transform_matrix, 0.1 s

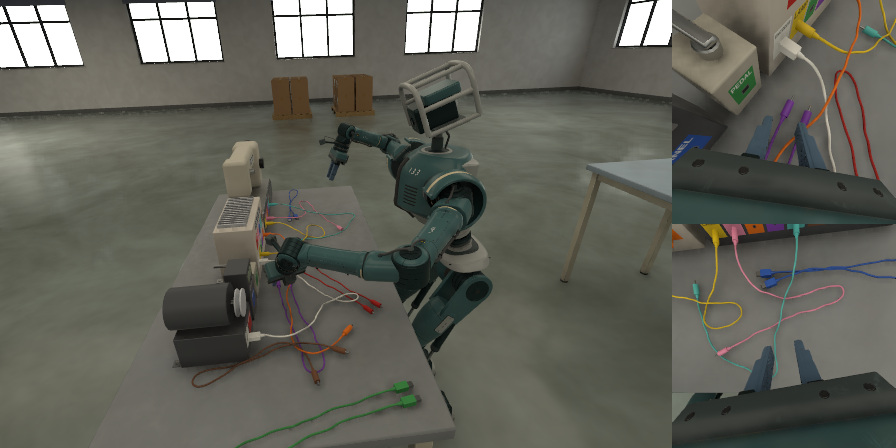R 356 -370 172, 37 7 -93, 17 -99 0, 29. L 572 213 49, 24 -56 -79, -92 -38 -1, 32. Base. Camera 481 1107 672, -9 -89 -45, -99 11 -3
right matrix: 0.913 0.167 0.371 0.356 0.154 -0.986 0.066 -0.370 0.377 -0.003 -0.926 0.172; gripper: 0.029
left matrix: 0.297 -0.925 0.237 0.572 -0.733 -0.380 -0.565 0.213 0.612 -0.006 -0.791 0.049; gripper: 0.032
base: 0.000 0.000 0.000

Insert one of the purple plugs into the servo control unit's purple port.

left matrix: 0.297 -0.925 0.237 0.575 -0.733 -0.380 -0.564 0.203 0.612 -0.007 -0.791 0.048
